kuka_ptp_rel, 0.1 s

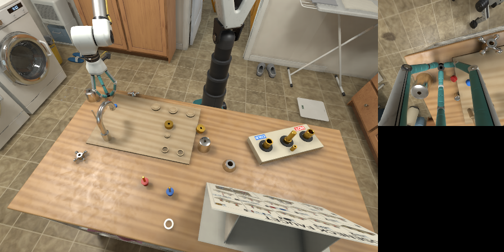R joints 79 127 -114 117 80 -58 -24, 98 -675 14, 0 0 -100, 96 27 0, 16, tips 0 -15 199, 13 8 199, -12 7 199. Torso joints 427. Base. Camera 864 -537 698, -54 23 -81, 32 95 5

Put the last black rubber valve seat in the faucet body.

PTP_REL {A1 -0.11, A2 0.20, A3 0.43, A4 0.18, A5 0.19, A6 -0.30, A7 -0.09}
GRIP(0.2)
